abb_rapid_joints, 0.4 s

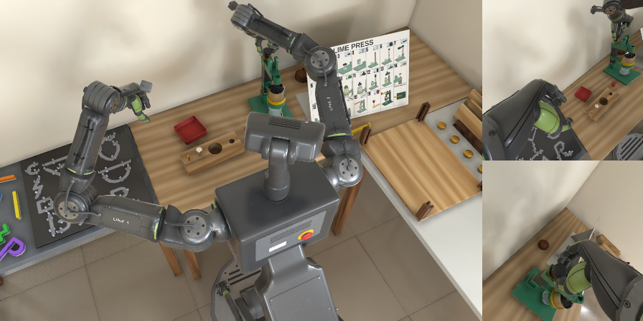R joints 118 17 -115 52 85 -107 108, 608 -265 282, 1 0 -100, 11 -99 0, 28, tips 13 25 124, 24 69 125, 5 67 125, -10 42 56, -22 42 51. L joints 103 56 -45 105 100 -103 44, 398 226 411, -6 -25 -97, -96 26 -1, 35, tips 16 -21 125, 21 -72 125, 5 -72 125, -13 -72 122, -27 -75 109. Torso joints 334. Base. Camera -429 274 1309, 52 -21 -83, -41 -91 -3
T_ROB_R: MoveAbsJ [117.6,17.2,-115.2,52.3,84.8,-107.0,107.7], vmax, fine, tool0;
T_ROB_R: g_MoveTo 28.0;
T_ROB_R: Set_thumb [13.0,24.8,124.2];
T_ROB_R: Set_index [23.7,68.7,124.9];
T_ROB_R: Set_middle [5.2,66.9,124.7];
T_ROB_R: Set_ring [-10.4,42.2,56.2];
T_ROB_R: Set_little [-22.0,42.3,51.2];
T_ROB_L: MoveAbsJ [102.7,56.1,-44.9,104.8,99.7,-103.3,44.2], vmax, fine, tool0;
T_ROB_L: g_MoveTo 35.4;
T_ROB_L: Set_thumb [15.6,-21.4,124.6];
T_ROB_L: Set_index [20.9,-71.9,125.1];
T_ROB_L: Set_middle [4.5,-71.6,125.4];
T_ROB_L: Set_ring [-12.8,-72.0,121.5];
T_ROB_L: Set_little [-27.4,-74.8,108.7];
Set_torso [333.7];
Set_base [0.0,0.0,0.0];

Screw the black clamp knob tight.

T_ROB_R: MoveAbsJ [121.1,26.2,-113.8,67.8,82.2,-96.3,95.1], vmax, fine, tool0;
T_ROB_R: g_MoveTo 46.6;
T_ROB_R: Set_thumb [13.8,15.7,124.2];
T_ROB_R: Set_index [23.8,76.0,124.9];
T_ROB_R: Set_middle [6.2,78.1,124.9];
T_ROB_R: Set_ring [-10.4,40.2,62.2];
T_ROB_R: Set_little [-21.0,39.3,55.2];
T_ROB_L: MoveAbsJ [102.6,56.2,-44.9,105.0,99.8,-103.3,44.3], vmax, fine, tool0;
T_ROB_L: g_MoveTo 35.9;
T_ROB_L: Set_thumb [15.5,-21.5,124.7];
T_ROB_L: Set_index [21.0,-72.8,125.3];
T_ROB_L: Set_middle [4.5,-71.8,125.5];
T_ROB_L: Set_ring [-12.7,-71.8,121.9];
T_ROB_L: Set_little [-27.3,-74.8,108.7];
Set_base [0.0,-0.1,0.0];
